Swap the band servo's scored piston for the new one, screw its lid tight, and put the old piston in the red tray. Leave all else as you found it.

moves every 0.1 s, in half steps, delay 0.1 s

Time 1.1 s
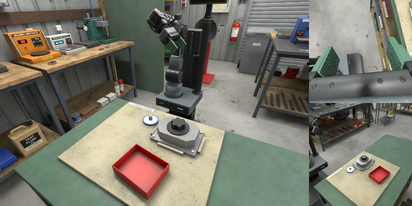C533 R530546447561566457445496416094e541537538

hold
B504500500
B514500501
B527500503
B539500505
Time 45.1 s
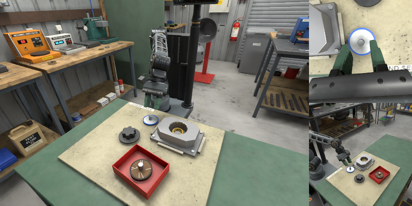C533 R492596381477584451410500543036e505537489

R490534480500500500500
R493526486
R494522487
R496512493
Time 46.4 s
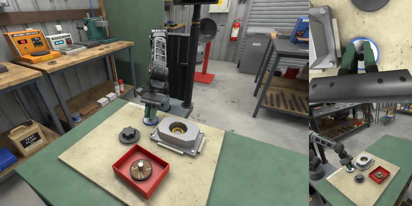C533 R490603378477584451410500543015e505537483

hold
R501480502
R504456503
R508428503
R518416496500498500500
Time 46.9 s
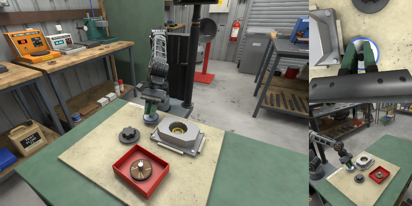C533 R491595378477584451410500543015e505537486

R540432469500490500500
R560460441500482500500
R574484424500480500500
R577494422498480501500
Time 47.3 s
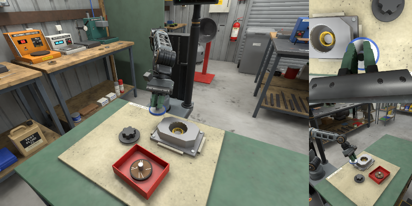C533 R502584367482584450406500533015e505537477

R574502424497480499500
R566508430499482498500
R549516449499486498500
R530520470
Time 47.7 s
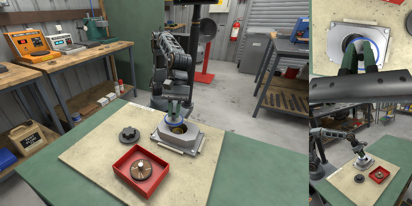C533 R516586353489584448402500521015e508538463

R512514488498496501500
hold
R500500500
hold
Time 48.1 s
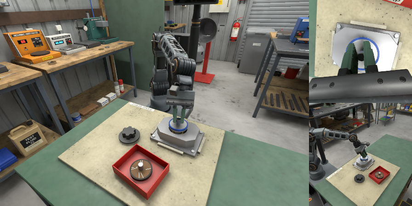C533 R517588351489584447402500519015e508538461

R500500500
R500506500
R501512502
R501516502
R500516500
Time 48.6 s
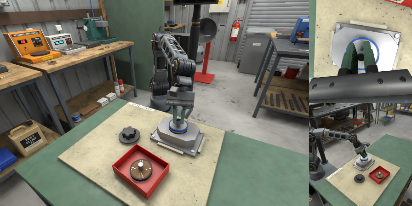C533 R518590351489584447402500519015e508538461

R500516500
R498518501
R498516501
R500514500
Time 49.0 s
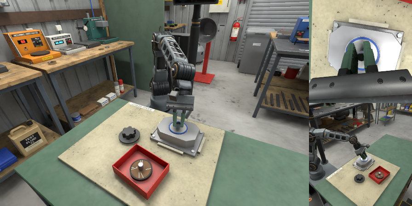C533 R517594351489584447402500519015e508538460

hold
R501502502
hold
R500500500
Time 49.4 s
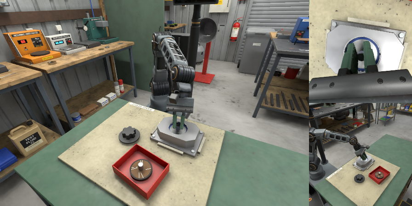C533 R518595351489584447402500519015e508538460

R500500500500500500521
hold
hold
hold
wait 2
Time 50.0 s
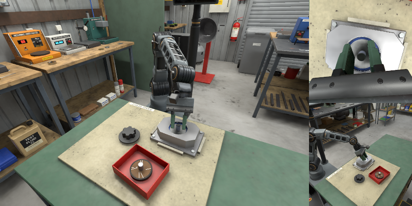C533 R518595351489584447402500519036e508538460

R500498500
R500482500
R498462501502500499540
R486454503503506496500
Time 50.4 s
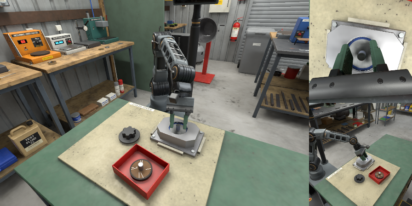C533 R518593351489584447402500519036e508538461

R472458502506514495500
R457474503512522492500
R447492501516528488500
R441504502516530488500
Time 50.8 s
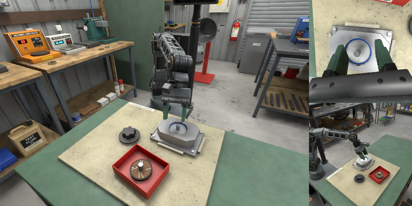C533 R511585352488588454405503531062e507539459

R439508503516530488500
R438512506516530488500
R440512505517530489500
R442510504517532489500
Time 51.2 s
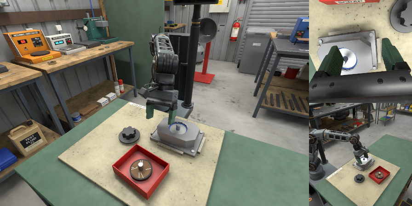C533 R498587353488594468415507552076e505540453

R442510504516532488500
R440512505516530488500
R440510505517530489500
R442510504517530489500
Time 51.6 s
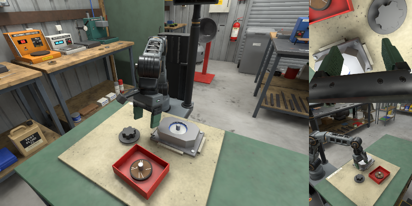C533 R485589354491598482430507571076e501543446

R445510505516530488500
R446510504514528488500
R451508504513526491500
R462506503512520492500
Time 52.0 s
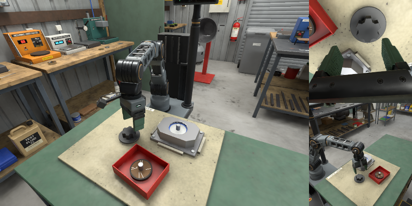C533 R473591355497600495448503585076e495547439

R474504502508514494500
R487502502504508498500
hold
R500500500
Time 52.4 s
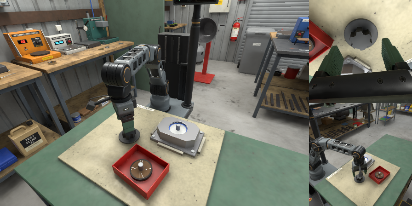C533 R468592356500600500456500590076e493549437

hold
hold
hold
R504512500
R508526503
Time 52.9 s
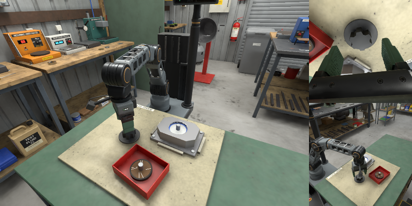C533 R469593356500600500456500590076e493549437

R509534505500502500500
R506536504
R505534502
R503532501
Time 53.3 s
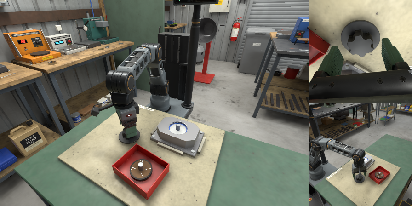C533 R470600356500600500457500590076e494548438

R501528502
R498524501
R500514500
R500504500
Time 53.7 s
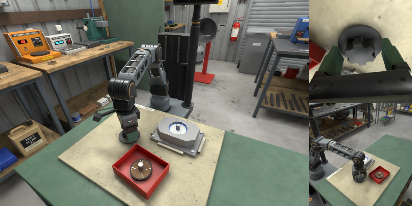C533 R470606357500600500457500590076e494548438

hold
R500498500500500500460
R500500500500500500460
R500500500500500500460
hold
R500500500500500500460
